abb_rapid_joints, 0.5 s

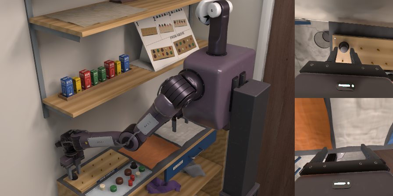R joints -7 -8 20 104 -45 -97 24, 392 -264 922, 0 0 -100, 0 -100 0, 110. L joints 33 10 11 42 -11 -76 -4, 585 355 863, 0 0 -100, 0 -100 0, 40. Torso joints 916. Base. Camera -575 1154 1966, 58 -68 -45, -76 -64 -1
T_ROB_R: MoveAbsJ [-6.7,-7.8,20.3,104.0,-45.1,-97.0,23.7], vmax, fine, tool0;
T_ROB_R: g_MoveTo 110.0;
T_ROB_L: MoveAbsJ [32.8,9.9,10.5,42.1,-10.7,-75.9,-3.8], vmax, fine, tool0;
T_ROB_L: g_MoveTo 40.0;
Set_torso [915.7];
Set_base [0.0,0.0,0.0];

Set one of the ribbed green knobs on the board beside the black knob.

T_ROB_R: MoveAbsJ [-6.7,-7.9,20.3,104.1,-45.1,-97.0,23.7], vmax, fine, tool0;
T_ROB_L: MoveAbsJ [23.1,6.8,14.1,63.1,-13.3,-86.8,-2.4], vmax, fine, tool0;
